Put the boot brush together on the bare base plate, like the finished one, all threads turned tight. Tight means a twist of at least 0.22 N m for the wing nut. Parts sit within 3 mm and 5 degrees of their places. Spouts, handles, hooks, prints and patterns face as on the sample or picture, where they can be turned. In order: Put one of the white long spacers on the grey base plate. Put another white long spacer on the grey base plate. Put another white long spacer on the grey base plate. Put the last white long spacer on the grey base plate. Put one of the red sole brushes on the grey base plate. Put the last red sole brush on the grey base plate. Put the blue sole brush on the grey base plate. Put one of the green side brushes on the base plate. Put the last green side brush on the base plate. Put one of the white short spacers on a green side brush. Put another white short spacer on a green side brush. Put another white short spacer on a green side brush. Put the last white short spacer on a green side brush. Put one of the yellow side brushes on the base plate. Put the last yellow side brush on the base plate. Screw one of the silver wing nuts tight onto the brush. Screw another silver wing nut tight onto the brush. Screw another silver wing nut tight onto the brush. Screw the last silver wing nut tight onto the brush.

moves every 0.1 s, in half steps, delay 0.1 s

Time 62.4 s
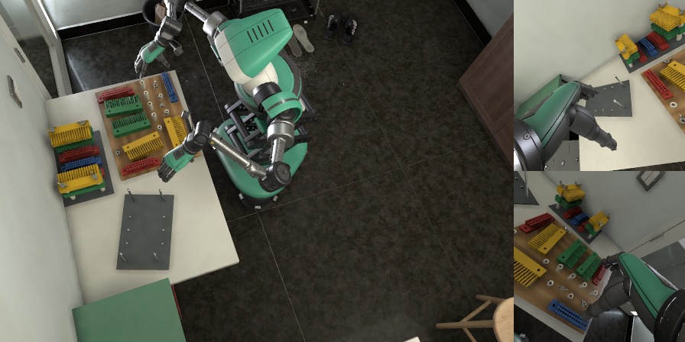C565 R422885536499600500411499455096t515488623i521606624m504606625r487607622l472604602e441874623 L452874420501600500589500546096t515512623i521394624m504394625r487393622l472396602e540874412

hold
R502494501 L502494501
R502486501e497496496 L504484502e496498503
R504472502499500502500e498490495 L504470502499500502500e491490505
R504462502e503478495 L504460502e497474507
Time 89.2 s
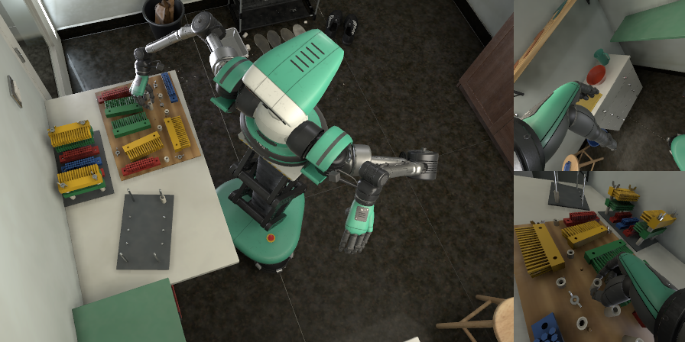C565 R412930522529594481446499416007t515531624i515563626m507543574r490541566l478540559e477840551 L587822346500600500520500598096t515512623i521394624m504394625r487393622l472396602e655822402

Rt500502499i500497499
Rt501507498i501493498m500500498r500500498l501500499
Rt501511496i502489496m500500497r500500497l501500497
Rm500500497
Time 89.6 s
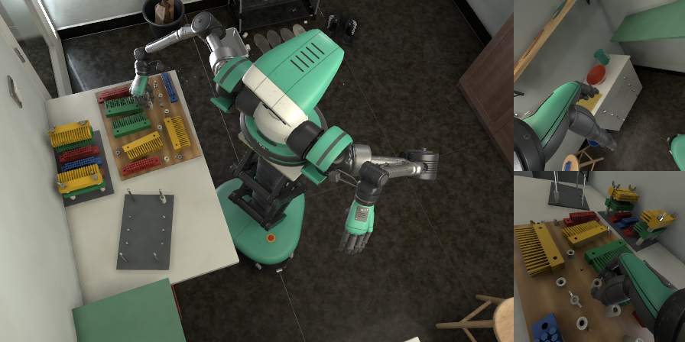C565 R412930522529594481446499416005t515532624i515561626m507543573r490541565l479540559e477840551 L587822346500600500520500598096t515512623i521394624m504394625r487393622l472396602e655822402

R500490500t501512497i502489497m500500497r500500497l500500498
R500472500m500500497r500500497l500500498
R501450494m500500497l500500498
R499434479498498499500t502511497i501488496m500500497r500500497l500501498
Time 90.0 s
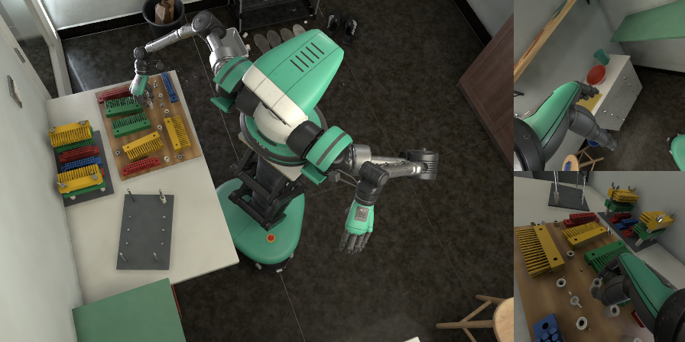C565 R412927522528594481446499416004t514533624i516561626m507544570r490540562l479540555e478837552 L587822346500600500520500598096t515512623i521394624m504394625r487393622l472396602e655822402

R496432456499494497500
R496446429501490498500m500500497r500501497l500501498
R493460406500486500500
R491468392498486499500m500500497r500501498l500501498
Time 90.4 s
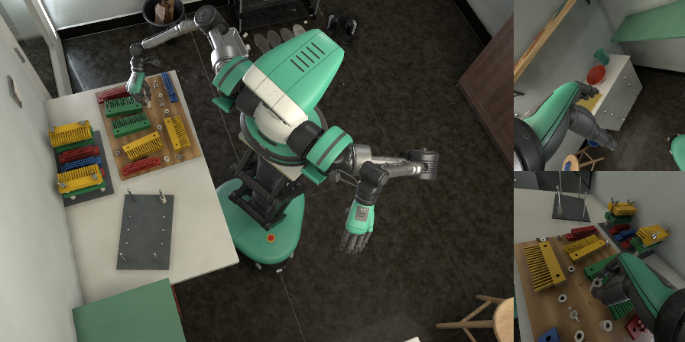C565 R411914512530594482450500413004t514533624i515561626m507544566r490541558l479541553e478831553 L587822346500600500520500598096t515512623i521394624m504394625r487393622l472396602e655822402

R491472387498486499500
R493474388500484500500
R493474388500484500500m500501498r499501499l500500499
R493474388500486500500
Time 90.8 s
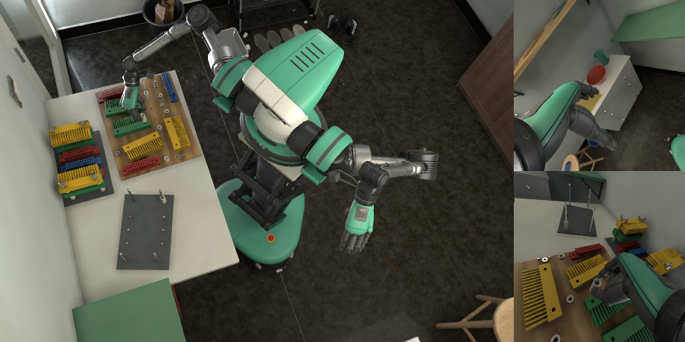C565 R409908489532594486460500408004t515533624i515561626m507544564r490542557l478542551e468829549 L587822346500600500520500598096t515512623i521394624m504394625r487393622l472396602e655822402

R491474387497486501500
R490474389497486501500
R491474387500486500500
R493474388500484500500
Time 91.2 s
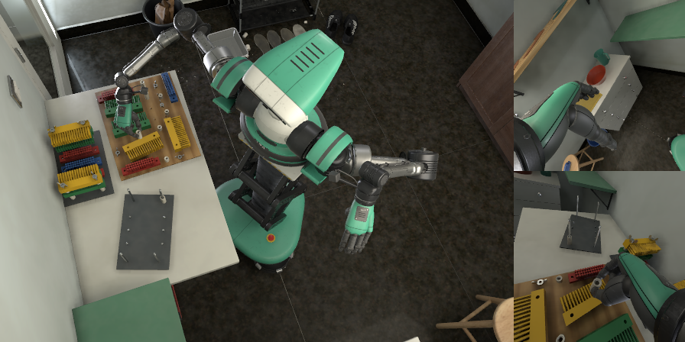C565 R407903467533594489469499405005t515533624i515561626m507545562r490542556l478542551e456829542 L587822346500600500520500598096t515512623i521394624m504394625r487393622l472396602e655822402

R493474388500484500500
R493472388499486502500
R493474388499486502500
R492474390499486502500
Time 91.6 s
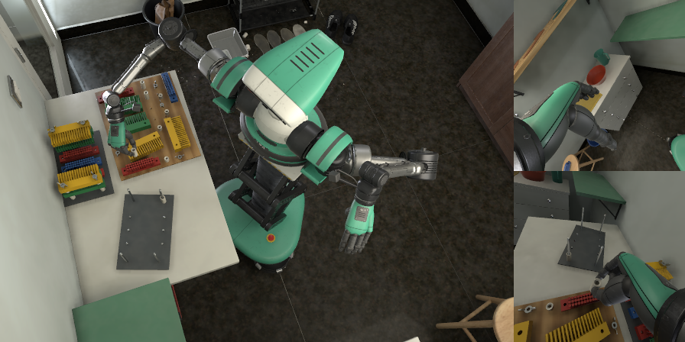C565 R406898444534594493480500402005t515533624i515561626m507545562r490542556l478542551e443830529 L587822346500600500520500598096t515512623i521394624m504394625r487393622l472396602e655822402

R492474390498486499500
R493474393498486499500
R494478404500488500500
R496484423499490502500
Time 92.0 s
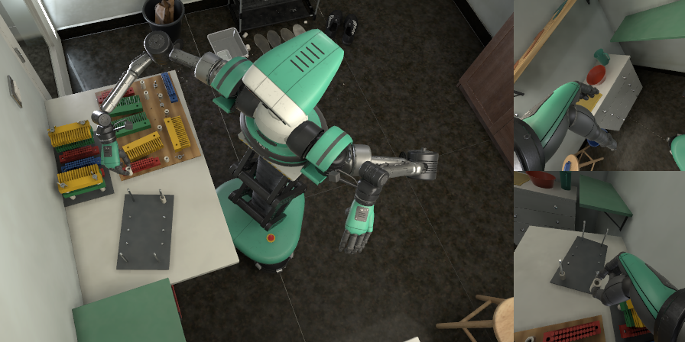C565 R404892422535594496491500400005t515533624i515561626m507545562r490542556l478542551e432831512 L587822346500600500520500598096t515512623i521394624m504394625r487393622l472396602e655822402

R497496450499494502500e482496454
R498512472
R498518490
R501514498500498500500
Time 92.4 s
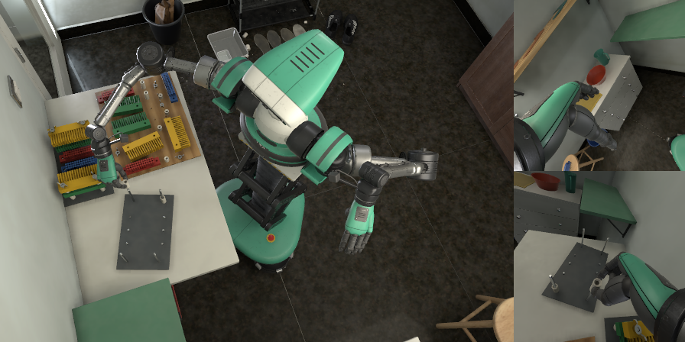C565 R403893412534594498494500400005t515533624i515561626m507545562r490542556l478542551e430831505 L587822346500600500520500598096t515512623i521394624m504394625r487393622l472396602e655822402

hold
hold
hold
R499506502t503511497r500501499
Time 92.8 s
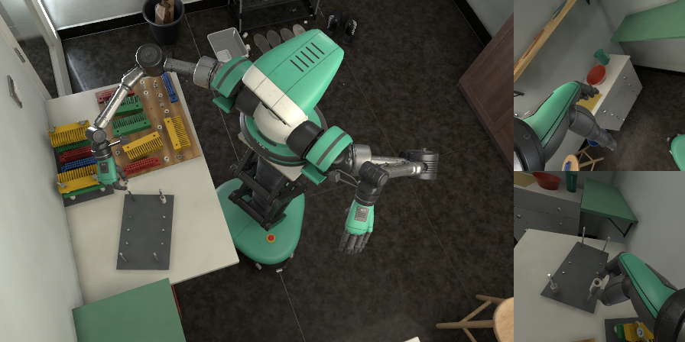C565 R403894412534594498495500400005t515533624i515561626m507545562r490542556l478542551e430831505 L587822346500600500520500598096t515512623i521394624m504394625r487393622l472396602e655822402

R499514502500502500500
R497516501
R498516499
R500516500
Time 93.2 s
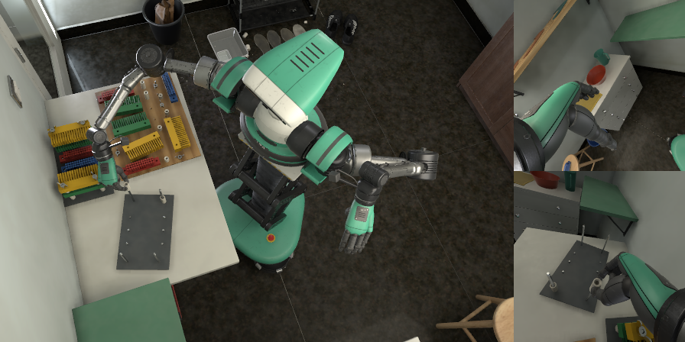C565 R403897412534594498494500400005t516533624i515560626m507545562r490543556l478542551e429832504 L587822346500600500520500598096t515512623i521394624m504394625r487393622l472396602e655822402

R502518501
R500528500
R500542500
R500556500
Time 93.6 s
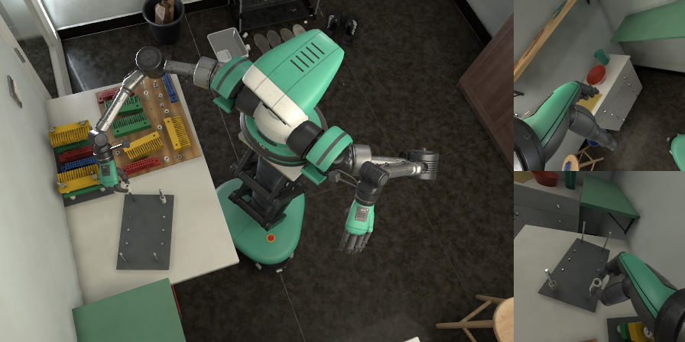C565 R403903412534594498495500400005t516533624i515560626m507545562r490543556l478542551e429834503 L587822346500600500520500598096t515512623i521394624m504394625r487393622l472396602e655822402

R500562500
R500568500e498518481
R500568500e496518476
R500566500
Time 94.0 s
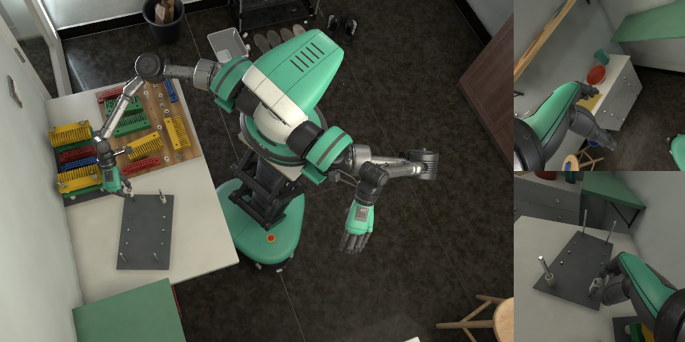C565 R403916412535594498495500400005t516533624i515560626m507545562r490543556l478542551e428838499 L587822346500600500520500598096t515512623i521394624m504394625r487393622l472396602e655822402

R500562500
R500550500
R500536500
R500524500
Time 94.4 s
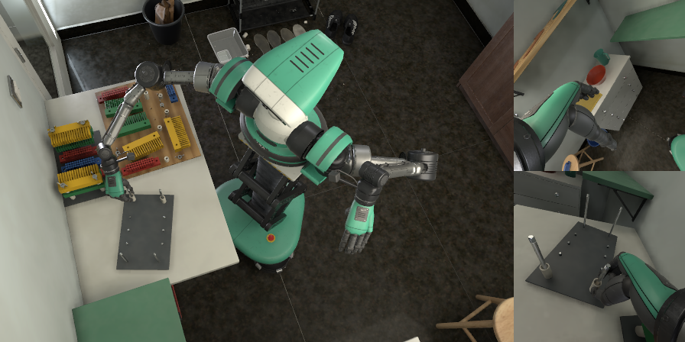C565 R403927412535594498495500400005t516533624i515560626m507545562r490543556l478542551e428843495 L587822346500600500520500598096t515512623i521394624m504394625r487393622l472396602e655822402

R500518500
R500510500
Rt501511497
hold
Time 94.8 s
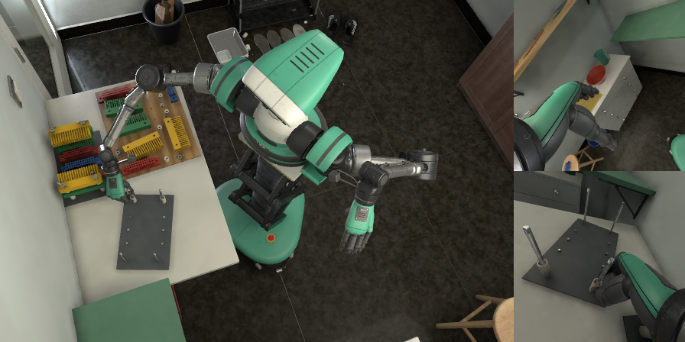C565 R402930412534594498494499400005t516533624i515560626m507545562r490543556l478542551e429844494 L587822346500600500520500598096t515512623i521394624m504394625r487393622l472396602e655822402

hold
Rt500506498i501494498
Rt501500500i500500501
Rt500499500i500501500
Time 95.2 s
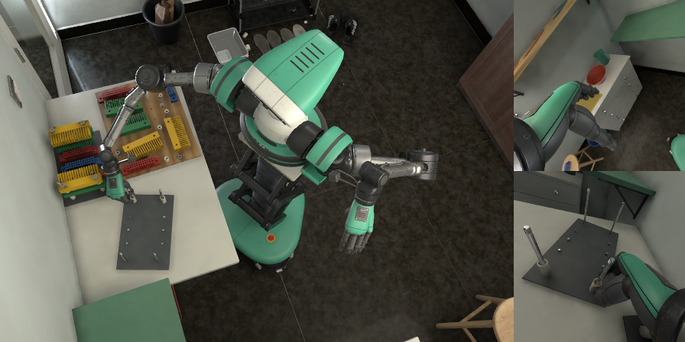C565 R402930412534594498494500400006t515532624i515561626m507545562r490543556l478542551e429844494 L587822346500600500520500598096t515512623i521394624m504394625r487393622l472396602e655822402

Rt501499500i500501500
Rt500498500i500502499
Rt500497500i499503500
Rt500493500i500507500m500499504r500498504l500499503
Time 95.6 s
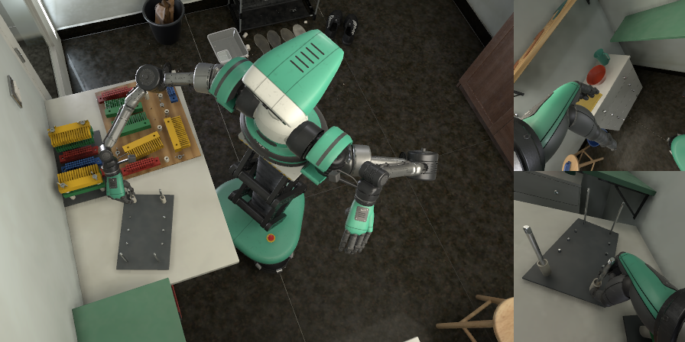C565 R402930412534594498494500400010t516529624i515564626m507545562r490543556l478542551e429844494 L587822346500600500520500598096t515512623i521394624m504394625r487393622l472396602e655822402

Rt500495500i500506500r500499504
Rm499499508r500498507l501498506
Rm499499507l501500504
Rm500500503r500500503l500500503
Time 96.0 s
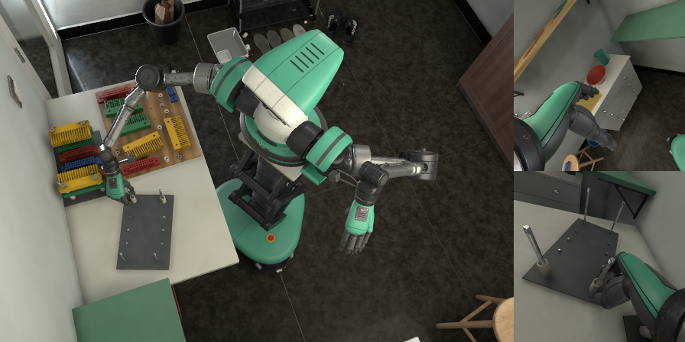C565 R402930412534594498494500400017t516525624i515570626m506543570r490541563l478540556e429844494 L587822346500600500520500598096t515512623i521394624m504394625r487393622l472396602e655822402

Rm500500502r500500502l500500502
R500490500m500500502r500500502
R500472500
R499450502m500501502r500500502l501500501
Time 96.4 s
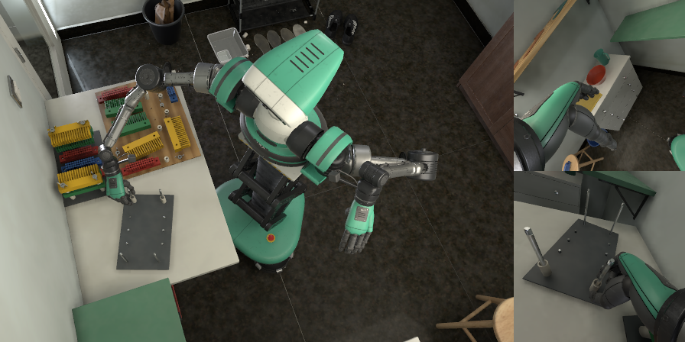C565 R403927412534594498495500400017t516524624i515570626m506543573r490541565l478540558e429843495 L587822346500600500520500598096t515512623i521394624m504394625r487393622l472396602e655822402

R499428502
R500414500
R502406501l500499501e501458527
R501410512
